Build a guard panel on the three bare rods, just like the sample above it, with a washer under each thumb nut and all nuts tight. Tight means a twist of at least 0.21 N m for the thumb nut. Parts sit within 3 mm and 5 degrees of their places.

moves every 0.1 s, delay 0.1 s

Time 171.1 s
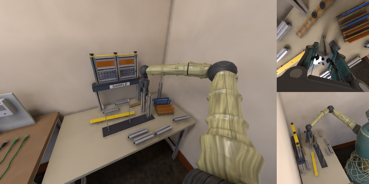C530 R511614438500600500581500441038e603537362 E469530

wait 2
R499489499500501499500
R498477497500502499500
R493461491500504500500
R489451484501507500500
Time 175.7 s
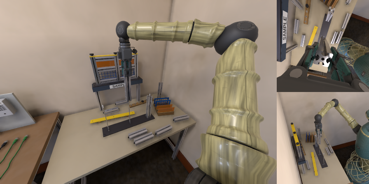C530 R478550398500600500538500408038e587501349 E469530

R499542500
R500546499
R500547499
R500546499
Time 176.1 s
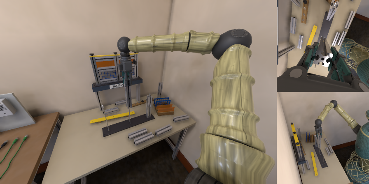C530 R477566398500600500539500408038e589507352 E469530

R500546499
R500545499
R500545499
R500544499
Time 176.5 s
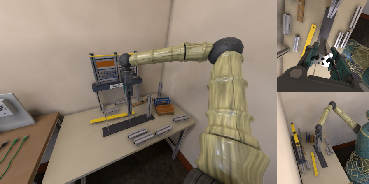C530 R478589398500600500539500408038e589513357 E469530

R499540499
R499529499
R500519499
R500512499
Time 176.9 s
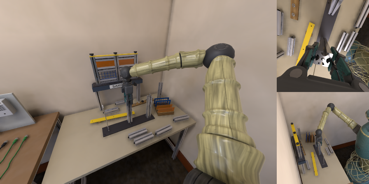C530 R477607398500600500539500408038e588519361 E469530

R500508499
R500504499
hold
hold
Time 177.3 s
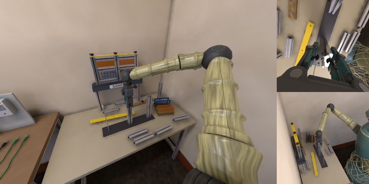C530 R478612398500600500539500408038e588520362 E469530

hold
R500501500500500500520
hold
R499501500
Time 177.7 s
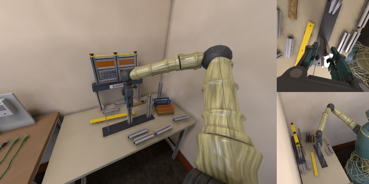C530 R478612398500600500539500408046e588520362 E469530

hold
R500498499
R500488499
R500476500
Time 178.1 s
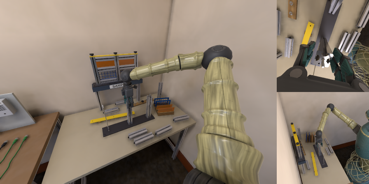C530 R478612398500600500539500408058e588520362 E469530

R499462500
R501455501
R512464513
R523480527499500500504
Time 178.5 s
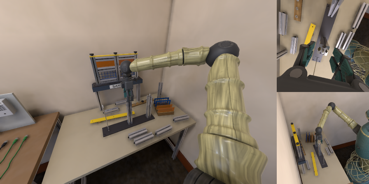C530 R478595399500600500539500408058e590516359 E469530

R531494536
R533501539
R534502539
R535502538501500499500
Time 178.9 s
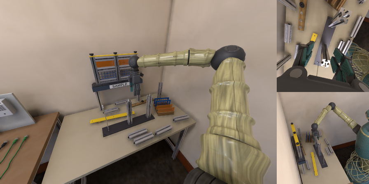C530 R490592412499600499539499408062e597520357 E469530

R535503539
R535504539
R535504539
R534503539
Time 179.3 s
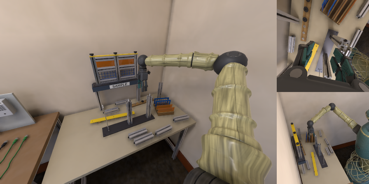C530 R508594431499600499539499408062e602526357 E469530

R534502539
R535502540501500499504
R534503539
R533503539
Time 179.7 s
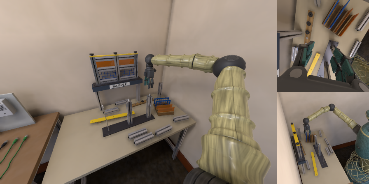C530 R522594446499600499539499408062e604530358 E469530

R534502540
R534503539501500499505
R534503538501500499505
R534502539501500499503
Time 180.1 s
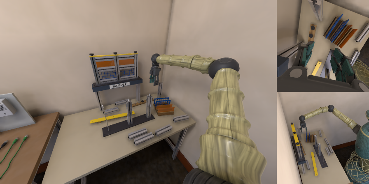C530 R537596462500600499539499408062e602534361 E469530

R533502539
R533502538
R532502537
R529502534
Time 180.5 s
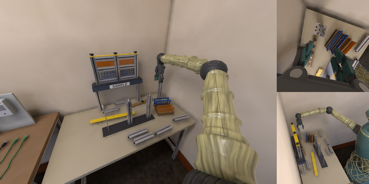C530 R555597481500600499539499408065e595537367 E469530

R522501526
R514500517
R506499508
hold
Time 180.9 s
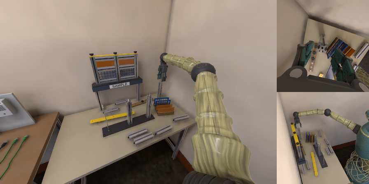C530 R564598491500600499539499408065e586542372 E469530

R498499500
hold
R498501499
R499510499
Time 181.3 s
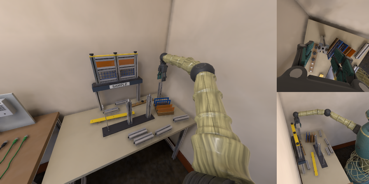C530 R564598491500600500539500408065e586542373 E469530

R501521499
R500529500
R499530500
R499524499501501500500
